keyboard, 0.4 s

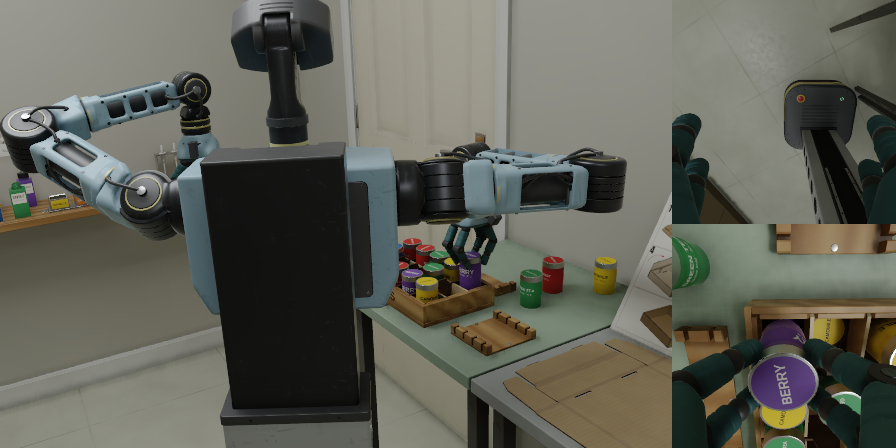R 257 540 1339, -2 100 -1, -89 -2 -46, 27, tips 19 -22 130, 19 21 130, -19 21 130, -19 -22 130. L -295 356 1315, 0 100 0, 100 0 -4, 112, tips 19 66 131, 19 -66 131, -19 -66 131, -19 66 131. Base. Camera 649, -2 31 95, 100 7 0

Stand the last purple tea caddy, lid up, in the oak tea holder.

R> f24 x15 thumb 1 -4 1 index 0 8 3 middle 0 7 2 ring 0 -8 3
